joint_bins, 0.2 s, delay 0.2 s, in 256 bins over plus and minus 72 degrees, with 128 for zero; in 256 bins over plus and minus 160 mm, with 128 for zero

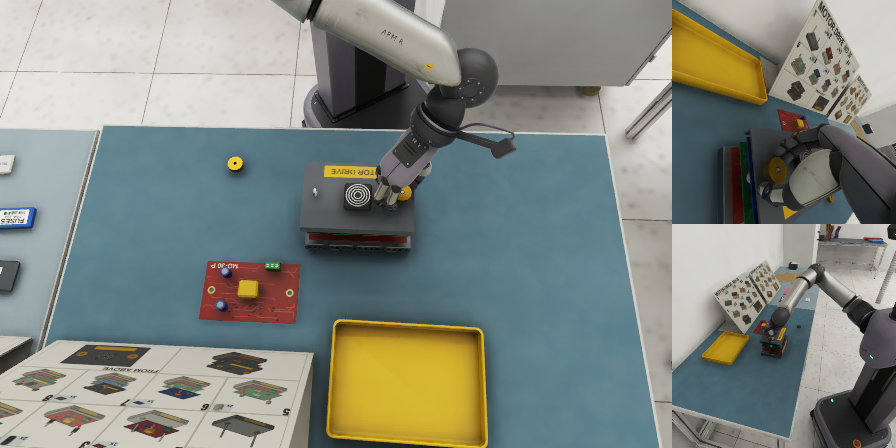R joints 137 44 37 107 -92 -90 128, 483 -268 122, 0 1 -100, 17 -99 -1, 33, tips 13 16 105, 20 62 105, 5 62 105, -8 34 55. Torso joints 623. Base. Camera 717 -472 775, -34 13 -93, 47 88 -5

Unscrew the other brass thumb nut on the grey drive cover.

128 128 128 127 129 128 129 106 128 128 128 128 128 128 128 128 128 128 128 128 128 128 128 128
